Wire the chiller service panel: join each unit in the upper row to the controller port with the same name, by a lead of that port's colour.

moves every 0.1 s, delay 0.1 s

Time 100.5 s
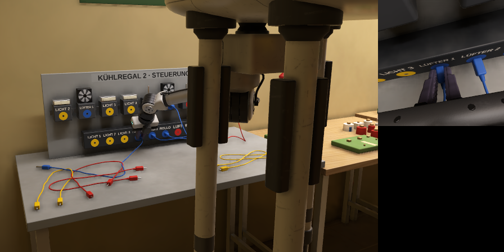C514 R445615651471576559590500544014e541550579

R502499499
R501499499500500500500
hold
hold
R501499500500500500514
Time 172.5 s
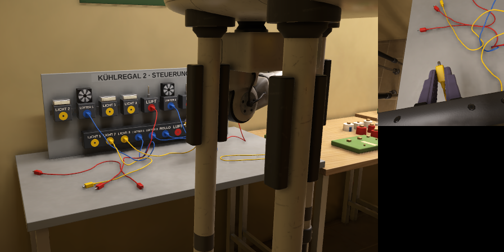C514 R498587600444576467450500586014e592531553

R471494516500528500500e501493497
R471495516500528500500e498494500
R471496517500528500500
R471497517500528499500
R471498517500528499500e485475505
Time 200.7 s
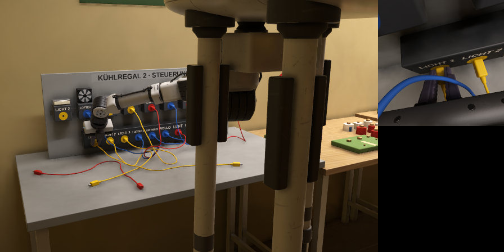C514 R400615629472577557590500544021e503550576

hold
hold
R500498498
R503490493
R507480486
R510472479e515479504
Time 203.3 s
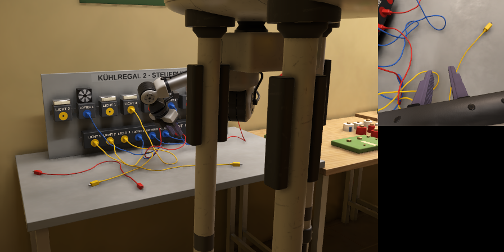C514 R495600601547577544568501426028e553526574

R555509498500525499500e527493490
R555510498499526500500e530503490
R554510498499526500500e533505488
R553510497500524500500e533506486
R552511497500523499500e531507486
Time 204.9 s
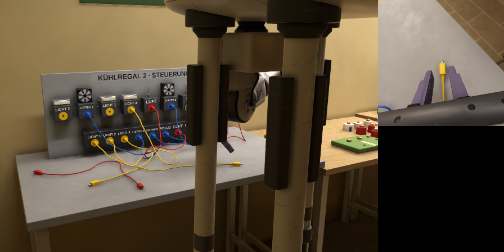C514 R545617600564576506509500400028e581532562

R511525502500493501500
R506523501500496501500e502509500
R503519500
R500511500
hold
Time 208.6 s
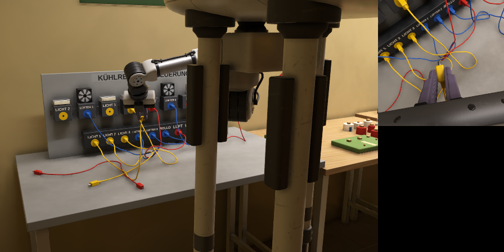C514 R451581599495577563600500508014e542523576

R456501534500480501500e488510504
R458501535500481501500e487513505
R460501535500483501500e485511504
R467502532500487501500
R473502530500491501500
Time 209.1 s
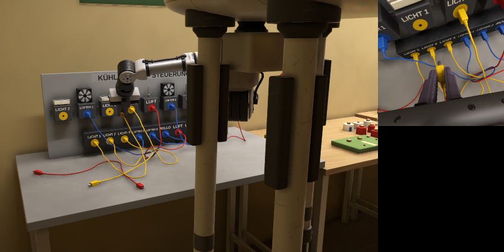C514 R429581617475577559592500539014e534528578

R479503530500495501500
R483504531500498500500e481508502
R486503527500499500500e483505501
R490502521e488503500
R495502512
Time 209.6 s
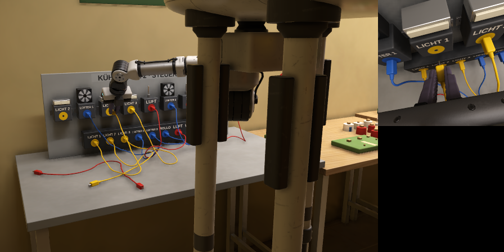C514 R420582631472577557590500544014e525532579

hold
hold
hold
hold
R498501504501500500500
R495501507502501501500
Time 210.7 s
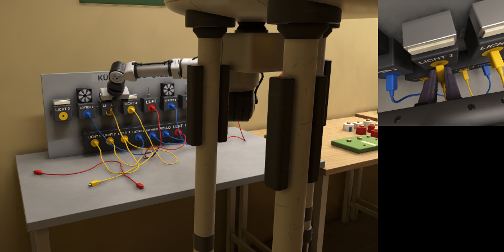C514 R417583636471575559590500543014e521535579

R495503512504500502500
R495503513
R496503511
R498501506501501501500
R501499500499500500500e500495500
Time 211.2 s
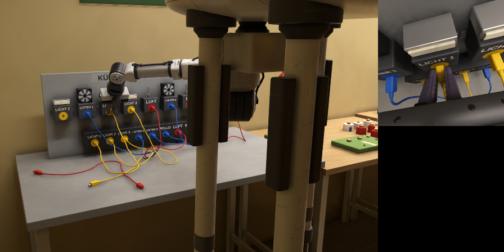C514 R417583636471575560590500544014e521535579

R501499499499500500500
hold
R501499500
hold
R501499500500500499514
hold
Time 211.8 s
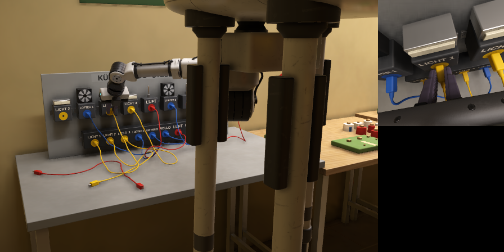C514 R417582636471576559590500544014e521534579

hold
hold
hold
hold
R500499498
R504491492
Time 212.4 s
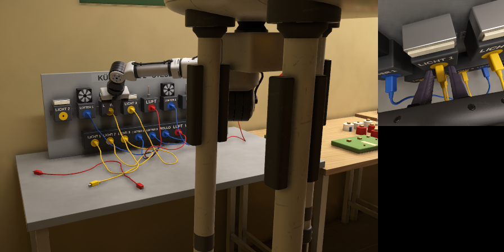C514 R417582636472576559590499544028e521534579

R508482485
R512478478
R514480471e519482497
R518486462499498500500e526482496
R520492455499495500500e529487496
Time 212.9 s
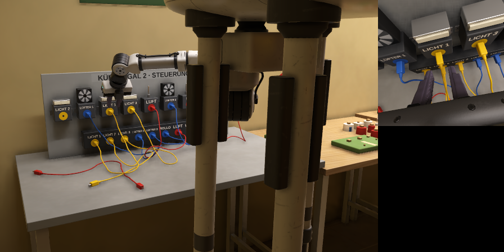C514 R423573625471576559590500544028e528528578

R518502453499487500500e533497497
R511510456499479500500e534506498
R504515462499474500500e531511498
R499516468499472500500
R497517473500471500500
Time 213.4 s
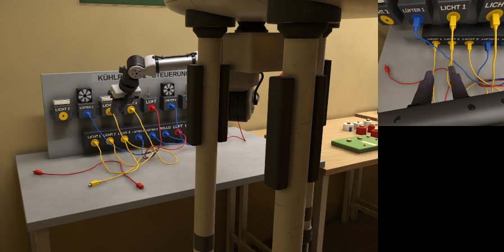C514 R429577603455576546571500570028e545527576

R496517475500472500500e518519500
R496517476499472501500e516516499
R496517475499472501500
R497518475500472500500
R497517475500471500500
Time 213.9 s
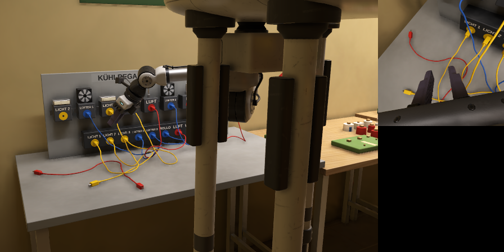C514 R427586590438576518527500596028e554536576

R497517476500471500500
R497517476500472501500e496526502
R496517475500472501500e493526502
R497517475500471500500e489527502
R497517476500471500500e485527502
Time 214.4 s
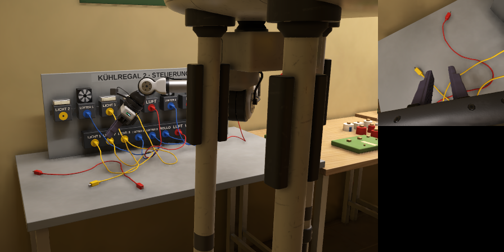C514 R425596575438577481471500596028e552553577

R497518476500472500500e482524502
R497519475500472500500e479522502
R496520475500473500500e475518502
R495522476500476501500e474516501
R494524477500480500500
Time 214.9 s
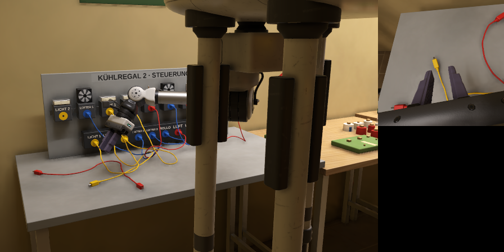C514 R423606564453576456432500574028e542562578

R493522483501488500500
R493518488
R496510495
R499504498
hold
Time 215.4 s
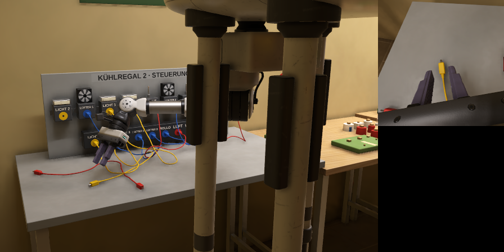C514 R421615557460577450422500563028e534568578

hold
R496510494500502500500
R492520489500504500500
R491526487499504500500e495510498
R493526489499504500500
R496523494
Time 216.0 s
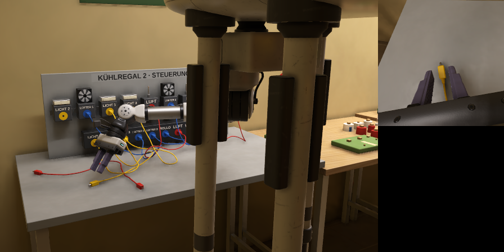C514 R418622553458577452425500566028e533571577

R498519498
R499512500
hold
hold
R501500500501500500472
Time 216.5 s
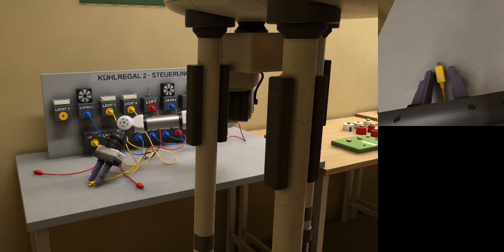C514 R417630552457576452426500568028e532576576

hold
R500500500500500500500
hold
hold
hold
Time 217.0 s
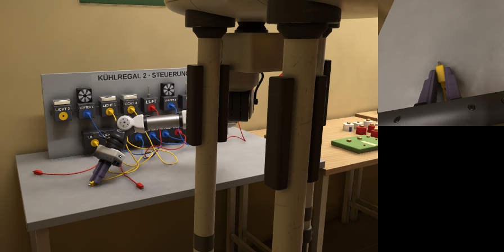C514 R417630552457577453426500568014e532576576

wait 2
R500487501
R499474502500502500500e502486504
R496464506500508500500e505477506
R492461510500516500500
R489465515500522500500
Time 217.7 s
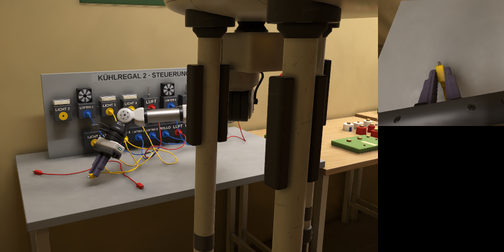C514 R416619553453577456432500573014e534567578

R486470518499526500500
R485474520499528500500e501471504
R484476520500528500500e497467504
R484478521500528500500e493469503
R484480522500528500500e490472502
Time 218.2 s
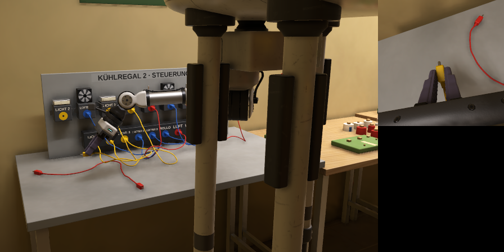C514 R408603563438576483473500596014e534552580

R484482523500529500500e485475501
R483483523500529500500
R483483523500528500500
R483484524500528500500
R483486524500529500500
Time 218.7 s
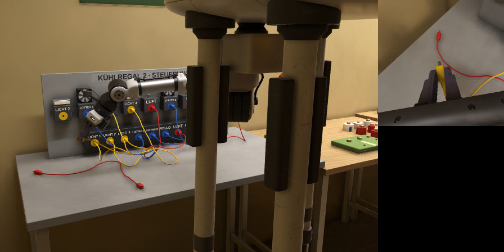C514 R399594575437576516524500597014e524543580

R482486524500529500500e467488496
R483486524501529500500e464487494
R483486525501528500500e460487491
R482488525500528500500e459491489
R481488527500527499500e456493486
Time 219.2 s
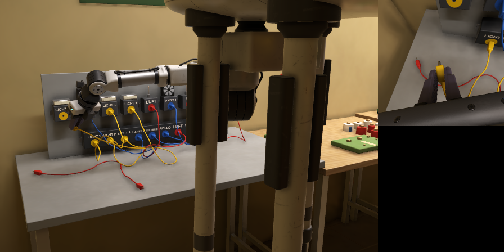C514 R390586588452575545569500572014e505537576

R481489528501523500500e461495486
R482492529501518500500e466498486
R483496531500512500500e473503488
R484501531500506500500e477506490
R486503527e483504492
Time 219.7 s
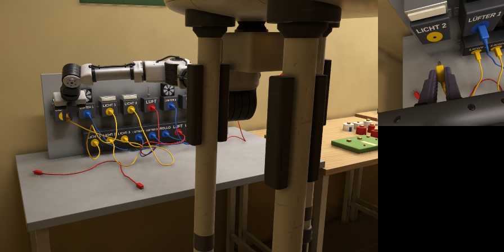C514 R381581603470575559589500545014e487537569

R489502520e488503494
R494500512e493502497
R498500504e498503500
Re500503501
hold
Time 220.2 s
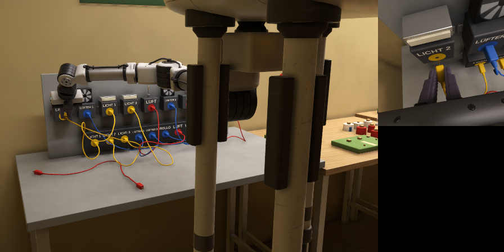C514 R377582610470575559589500545014e484538567

hold
hold
hold
R497500503501501501500
R494501506
R494501508
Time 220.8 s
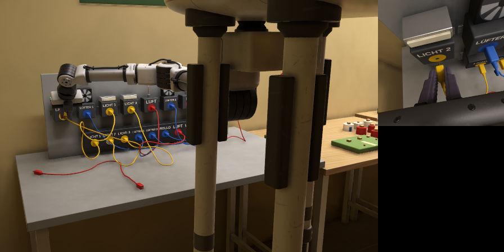C514 R376582611470574560590500544014e484539567

R495501509
R495501510502500501500
R494501511503500502500
R493502513504499502500
R493503514504499502500
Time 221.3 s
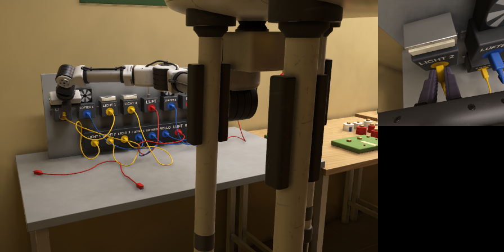C514 R374582614470574561590500544014e481540565

R494503513
R494503512
R497501506501500502500
R500499501499500501500e502494501
R501498500e501493501
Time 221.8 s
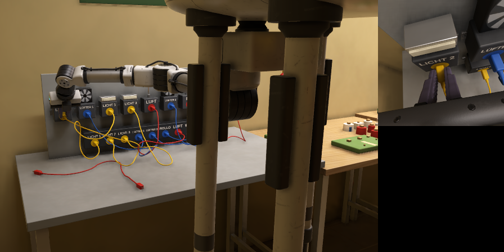C514 R374582614470574560590500544014e481540566

R500498500500500500500e501499500
hold
hold
R499499504502500501500
R497501508503500502500
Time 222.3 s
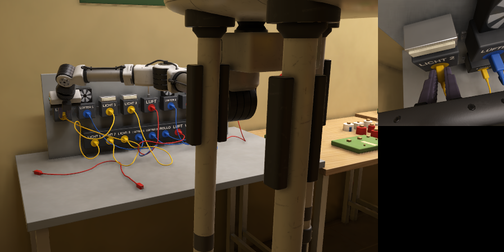C514 R374582614470574560590500544014e481540566

R495502512504500502500
R494503515505500503500
R494503515506500503500
R494504514506499503500
R494503514502501502500
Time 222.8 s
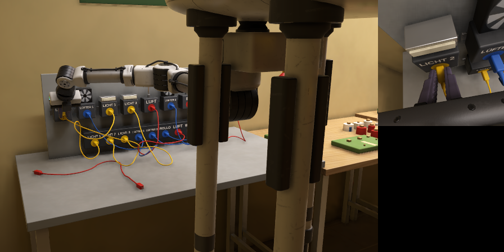C514 R374582615469572563589500545014e481540566

R494502514499502501500
R494503514501501501500
R495503512
R499501506502499502500
R502499500499500500500
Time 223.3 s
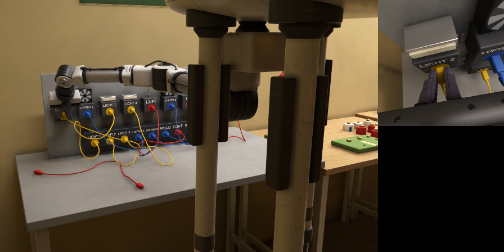C514 R374582615470573561590500544014e480540565

R502499498499500500500e501494501
Re500495500
hold
R502499499
R502499499500501499514
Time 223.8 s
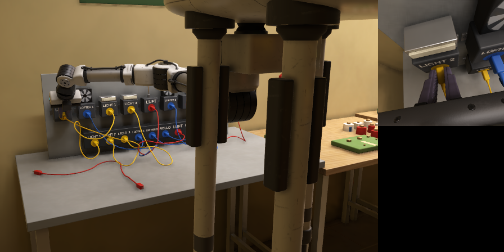C514 R374582615469574560590501545014e481539566

hold
hold
R502499498499500500500
R501499498
R504491492
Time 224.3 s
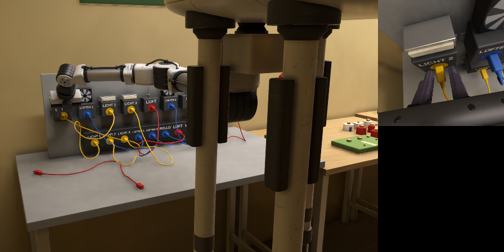C514 R375582614470574560590501544028e482539566

R508482484
R513478475
R516481468499500499500
R518489459498498498500e518486507
R517500453498495498500e517489507
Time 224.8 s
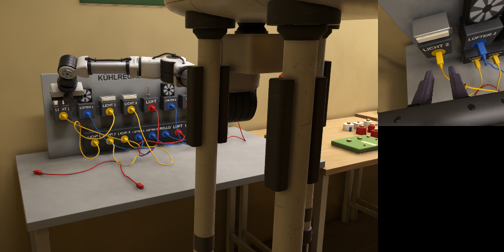C514 R381573600470575559589500545028e489532569

R506517454498488499500
R492534461499482499500
R481546471499478499500
R475549477499477500500e495526501
R473548480499477500500
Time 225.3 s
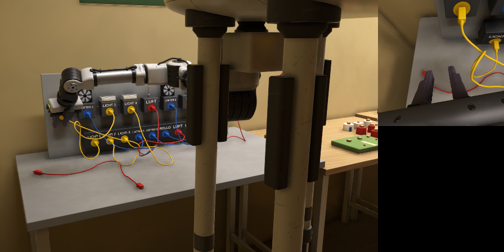C514 R376590582455576546571500571028e492540572

R474547482500478500500
R475545487500482501500e489528495
R477540492499486501500e488523494
R482531498499492500500
R488524502500497500500
